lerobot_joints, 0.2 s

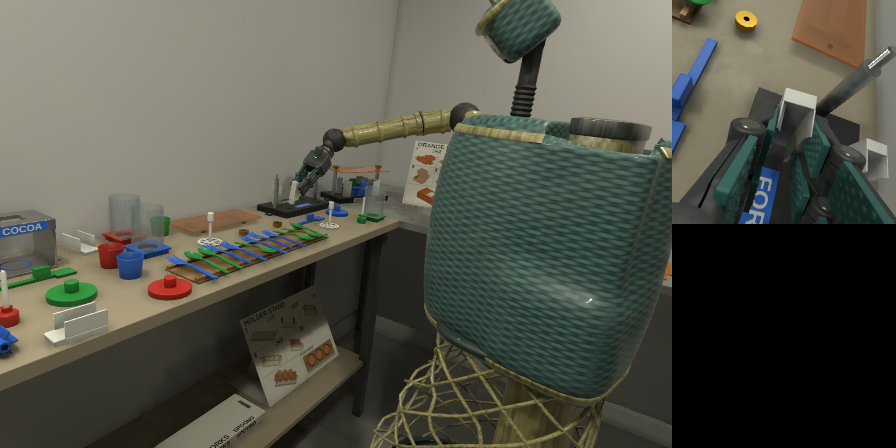R joints 114 43 57 96 -30 -48 -79, 794 -87 98, -1 71 -70, 98 14 13, 20. Torso joints 540. Base. Camera -313 1017 404, 62 -74 -26, -75 -66 10
{"j1.pos": 114.3, "j2.pos": 43.0, "j3.pos": 57.5, "j4.pos": 95.6, "j5.pos": -29.7, "j6.pos": -47.6, "j7.pos": -79.1, "grip.pos": 18, "t1.pos": 540.2, "forward.pos": 0.0, "left.pos": 0.0, "turn_left.pos": 0.0}

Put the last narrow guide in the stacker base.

{"j1.pos": 113.6, "j2.pos": 42.4, "j3.pos": 57.4, "j4.pos": 95.5, "j5.pos": -29.7, "j6.pos": -46.8, "j7.pos": -79.3, "grip.pos": 0, "t1.pos": 540.2, "forward.pos": 0.0, "left.pos": 0.0, "turn_left.pos": 0.0}
